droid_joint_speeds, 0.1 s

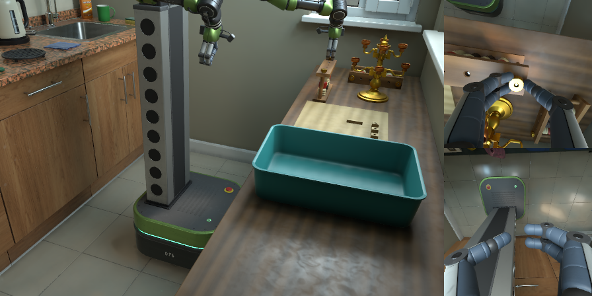R joints -4 -46 130 40 -91 91, 142 -146 982, -13 -1 -99, 6 -100 1, 19, tips 0 -19 130, 12 18 131, -12 17 130. L joints 22 17 66 -39 -73 -101, 521 469 914, -1 -2 -100, -6 100 -2, 16, tips 0 16 145, 12 -16 146, -12 -18 146. Torso joints 822. Base. Camera 684 -1462 1376, -30 83 -46, 93 35 3

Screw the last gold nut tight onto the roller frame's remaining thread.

[0.00, 0.00, 0.00, 0.00, 0.00, 0.00, 0.85, 0.000, 0.000, 0.000, 0.000, 0.000, 0.000, 0.000, 0.000, 0.000, 0.23, -0.25, 0.35, 1.09, 0.98, -2.26, 0.99, 0.000, 0.000, 0.000, 0.000, 0.000, 0.000, 0.000, 0.000, 0.000, 0.000, 0.000, 0.000, 0.00]
